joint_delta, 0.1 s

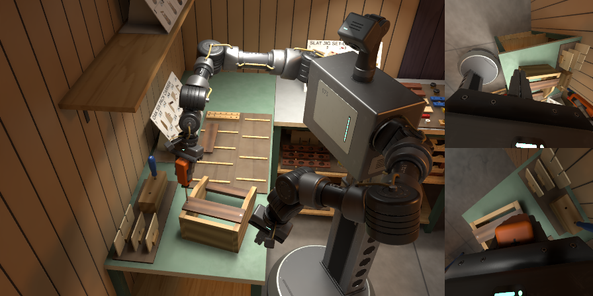R joints 100 24 -102 90 -66 0 119, 623 -140 302, 26 18 -95, 62 -79 2, 42. L joints 115 42 -120 122 -53 0 29, 497 224 311, 21 -24 -95, 62 -72 32, 0. Torso joints 909. Base. Camera 822 851 1264, -25 -72 -65, -93 36 -3

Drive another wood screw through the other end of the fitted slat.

R489501498495508497499490 L499498500494500503497505 B500500500
